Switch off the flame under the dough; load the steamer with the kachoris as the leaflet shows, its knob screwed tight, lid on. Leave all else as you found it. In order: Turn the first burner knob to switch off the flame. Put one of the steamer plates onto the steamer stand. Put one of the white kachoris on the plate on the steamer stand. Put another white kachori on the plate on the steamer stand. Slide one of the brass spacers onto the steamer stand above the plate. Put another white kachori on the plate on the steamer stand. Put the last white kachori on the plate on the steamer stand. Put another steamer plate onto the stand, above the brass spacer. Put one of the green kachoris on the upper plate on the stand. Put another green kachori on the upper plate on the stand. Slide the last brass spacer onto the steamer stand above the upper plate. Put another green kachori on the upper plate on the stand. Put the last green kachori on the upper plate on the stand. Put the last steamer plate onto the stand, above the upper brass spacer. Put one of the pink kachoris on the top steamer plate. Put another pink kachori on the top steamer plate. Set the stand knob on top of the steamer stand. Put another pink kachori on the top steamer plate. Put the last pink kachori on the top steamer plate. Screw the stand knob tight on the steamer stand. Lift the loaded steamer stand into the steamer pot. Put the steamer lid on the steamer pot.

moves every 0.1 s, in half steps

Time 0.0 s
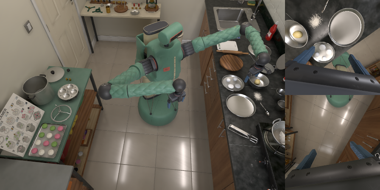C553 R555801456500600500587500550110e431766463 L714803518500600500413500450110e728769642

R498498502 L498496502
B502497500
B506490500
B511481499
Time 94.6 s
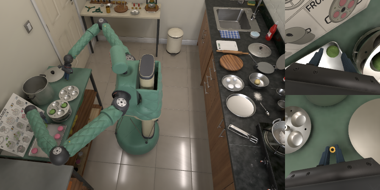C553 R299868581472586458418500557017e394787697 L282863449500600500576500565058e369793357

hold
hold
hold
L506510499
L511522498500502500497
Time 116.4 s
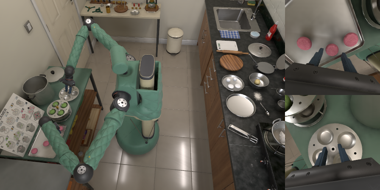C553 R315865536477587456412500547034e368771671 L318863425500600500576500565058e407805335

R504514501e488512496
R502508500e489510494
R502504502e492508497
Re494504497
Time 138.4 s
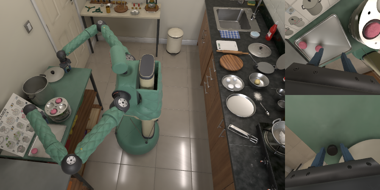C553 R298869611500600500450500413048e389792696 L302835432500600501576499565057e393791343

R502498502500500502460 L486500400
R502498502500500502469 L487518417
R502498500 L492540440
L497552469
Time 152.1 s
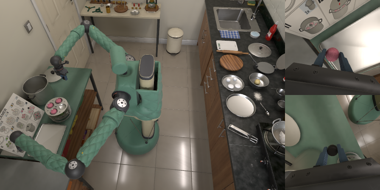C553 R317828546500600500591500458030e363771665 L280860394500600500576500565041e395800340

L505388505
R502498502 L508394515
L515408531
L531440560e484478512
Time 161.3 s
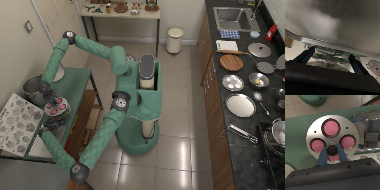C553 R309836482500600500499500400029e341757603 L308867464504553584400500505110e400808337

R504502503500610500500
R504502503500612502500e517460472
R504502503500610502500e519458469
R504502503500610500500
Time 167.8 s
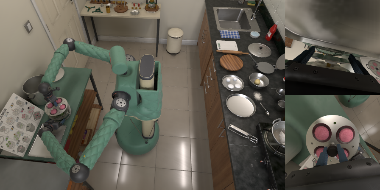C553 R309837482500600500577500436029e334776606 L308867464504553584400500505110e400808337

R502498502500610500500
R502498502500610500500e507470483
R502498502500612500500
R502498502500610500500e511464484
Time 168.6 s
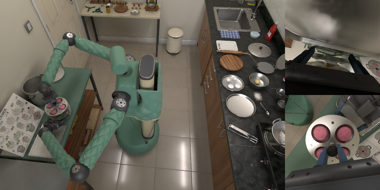C553 R309837482500600500430500429028e340760603 L308867464504553584400500505110e400808337

R502498502500610500500e516460476
R502498502500610502500
R502498502500612502500
R504498503500610500500e519458469
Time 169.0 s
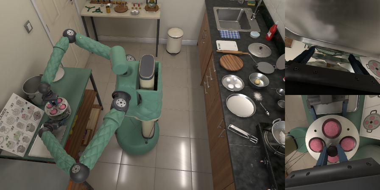C553 R309837482500600500400500504028e344750600 L308867464504553585400500505110e400808337

R504498503500610500500
R504498503500610500500e525454459
R504498503500610500500
R504498503500610500500
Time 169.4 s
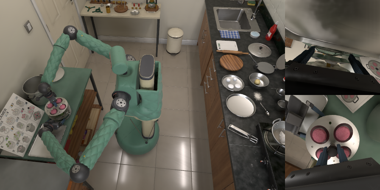C553 R309837482500600500428500570028e351737594 L308867464504553585400500505110e400808337

R504498503500608500500e528456450
R504498503500610500500
R504498503500610500500
R504498503500612500500
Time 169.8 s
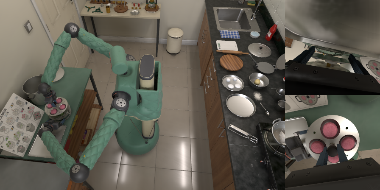C553 R309837482500600500503500600028e360726585 L308867464504553585400500505110e400808337

R504498503500608500500e540460431
R504498501500608500500
R504498501500612500500
R504498501500612500500
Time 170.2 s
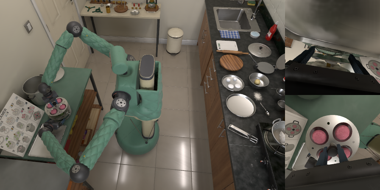C553 R309837482500600500581500558028e371715572 L308867464504553585400500505110e400808338

R502498502500604500500
R502498502502562500500
hold
R502498502500502500500
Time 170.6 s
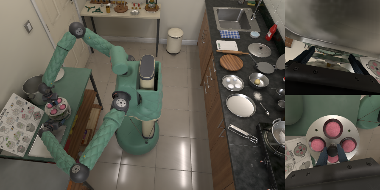C553 R309837482500600500599500512028e378711563 L308867464504553585400500505110e399808338

hold
R502498502500500500515
hold
hold
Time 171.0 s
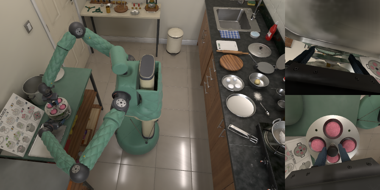C553 R309837482500600500599500512043e378711563 L308867464504553584400500505110e399808338

hold
R504496501500492500500
R504496501500454500500e446538546
R502496502500412500500
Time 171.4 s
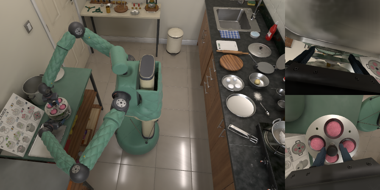C553 R310837482500600501596500526043e375713567 L309867464504553585400500505110e399808338

R499498506498394500500
R502498502500390500500
R504496501500390502500
R504496499500392502500
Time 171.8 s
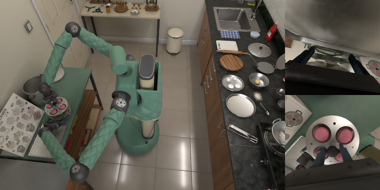C553 R309837482500600500547500588043e362723583 L308867464504553584400500505110e400808337

R502498500500392500500
R502498502500388500500
R502498502500390500500e452566531
R504498503500390500500
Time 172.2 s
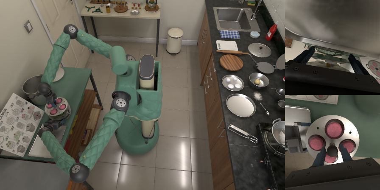C553 R309837482499600500477500597043e353736593 L308867464504553584400500505110e400808337

R504498501500390500500
R502496502500392500500e461562518
R502498500500392500500
R502498500500392500500
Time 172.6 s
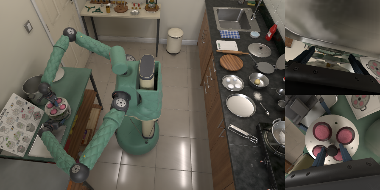C553 R309837482500600500408500539043e346747599 L308867464504553584400500505110e400808337

R502498502500390500500e468560511
R502496502500392500500
R504498501500390500500
R504498503500390500500e475556502
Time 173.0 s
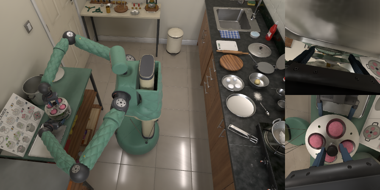C553 R309837482500600500405500469043e340759603 L308867464504553584400500505110e400808337

R502498502500388500500
R502496500500392500500e478550498
R502498500500390500500
R504498503500392500500e482546497
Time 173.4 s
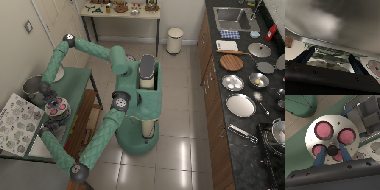C553 R309837482500600500468500405043e336768605 L308867464504553584400500505110e400808337

R504498503500388500500
R502496500500390502500
R502498500500392500500e485542493
R502498502502390500500
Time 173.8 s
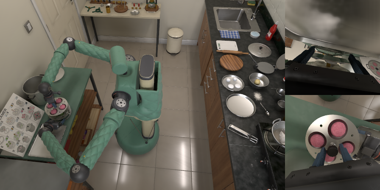C553 R309837482500600500548500412043e334776607 L308867464504553584400500505110e400808337

R502498502502388500500
R504496501500398500460e489534494
R502498502500438500460
R502496502500480500465
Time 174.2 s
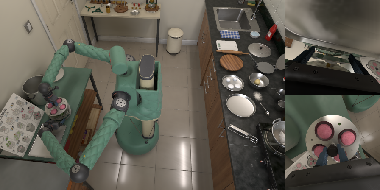C553 R309837482500600500592500461030e332781607 L308867464504553584400500505110e400808337

hold
R502496502500508500500
R502496502500546500500
R502496502500586500500
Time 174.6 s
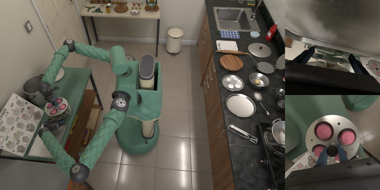C553 R309837482500600500588500452030e332781607 L308867464504553584400500505110e400808337

R502496502500606500500e506476491
R502496502500612502500
R502496502500612502500
R502496502500612500500e508470487
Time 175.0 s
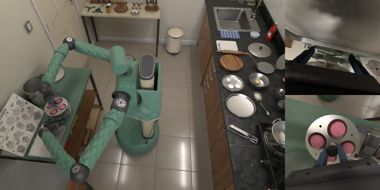C553 R309837482500600500536500407030e334774606 L308867464504553585400500505110e400808337

R502496502500612500500
R502496502500608502500
R502496502500608502500e511464484
R502496502500610502500
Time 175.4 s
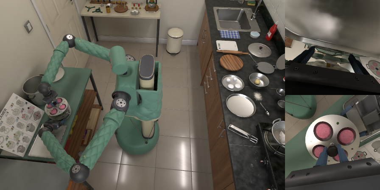C553 R309837482500600500446500416030e337765605 L308867464504553584400500505110e400808337

R502496502500610502500
R502496502500612502500e514462478
R502496502500612502500
R502496502500610502500e516460474
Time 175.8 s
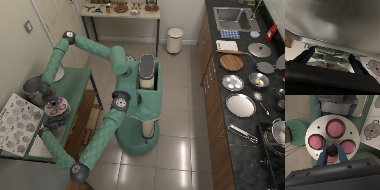C553 R309838482500600500401500483030e341756602 L308867464504553585400500505110e400808337

R502496502500610502500
R502496502500610500500e519456469
R504496503500610500500
R504496503500610500500
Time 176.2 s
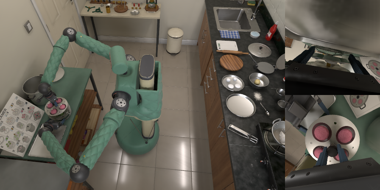C553 R309838482500600500422500562030e347745598 L308867464504553585400500505110e400808337

R502496502500608500500e525458459
R502496502500610500500
R504496503500608500500
R504496503500608500500
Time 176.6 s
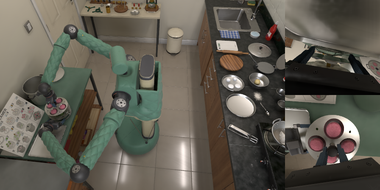C553 R309838482500600500482500598030e354733591 L308867464504553585400500505110e400808337

R504496503500612500500e534454443
R504496501500610500500
R502496500500608500500
R502496502500610500500
